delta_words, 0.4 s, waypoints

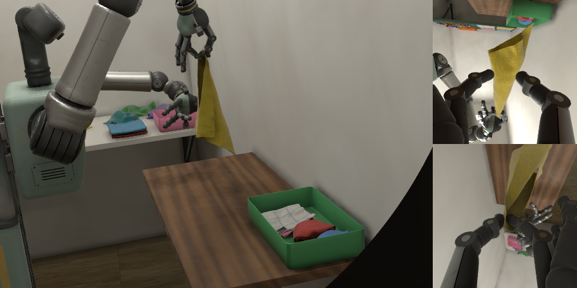R -57 220 1754, 21 90 40, -92 31 -23, 0, tips 0 -8 146, 23 78 145, 0 8 148, -23 78 145. L -112 448 1925, 29 21 -93, 95 0 30, 31, tips 0 25 145, 23 -102 129, 0 -23 147, -23 -102 129. Base. Camera 686, -3 27 96, 100 9 0

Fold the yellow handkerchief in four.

R right 0 open 1t500512494i500500500m500483492r500500500 L right 0t500500500i500499499m500499500r500500501 B500500500
